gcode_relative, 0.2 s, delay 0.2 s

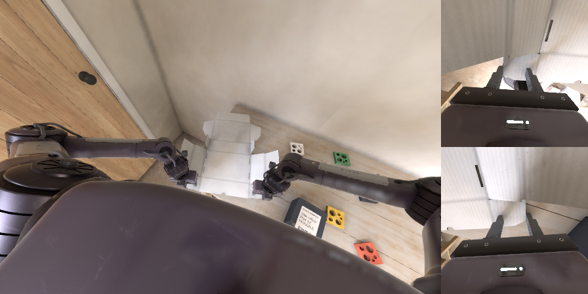R 333 -97 796, -1 5 -100, 20 -98 -5, 49. L 265 238 796, 1 -6 -100, 21 -98 6, 48. Base. Camera 118 24 1500, 48 17 -86, 34 -94 0

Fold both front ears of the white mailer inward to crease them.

T1 G91 G1 X-0.9 Y1.6 Z10.9 A-1.2 B-0.2 C-0.1 S45.1
T2 G91 G1 X0.9 Y-3.0 Z11.3 A0.8 B0.1 C-0.4 S44.7
